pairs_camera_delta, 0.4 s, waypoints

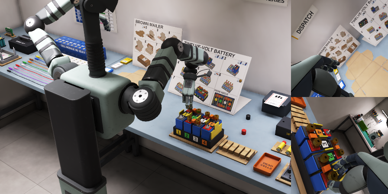R 210 37 1833, 6 87 50, -31 49 -82, 25, tips 13 21 105, 20 58 105, 5 58 105, -8 34 55. L -220 -325 1969, 6 87 50, -63 42 -66, 81, tips 13 10 103, 18 -89 104, 3 -89 105, -11 -90 102. Base. Camera 1087, -6 -87 -50

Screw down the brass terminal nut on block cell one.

R: position x=+2 y=+3 z=+1 rotation rx=+0.2 ry=+1.9 rz=+1.2 grip=-7 thumb thumb_x=+0 thumb_y=+4 thumb_z=+0 index index_x=-1 index_y=-4 index_z=+0 middle middle_x=+0 middle_y=-4 middle_z=+0 ring ring_x=+0 ring_y=+0 ring_z=+0 | L: position x=+1 y=+0 z=+0 rotation rx=+0.1 ry=+0.0 rz=+0.1 | base forward=+0 left=+0 turn_left=+0.0
